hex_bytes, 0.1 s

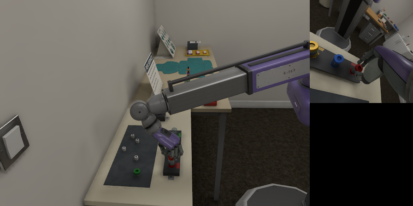R 29 605 717, 0 100 0, 95 0 -30, 22, tips 15 28 122, 24 66 123, 6 65 123, -8 31 78, -18 33 70. Base. Camera 671, -3 46 89, 100 6 0

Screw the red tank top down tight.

800800800800800800C3E8008008008007EE801800800800800800800800800800800800800
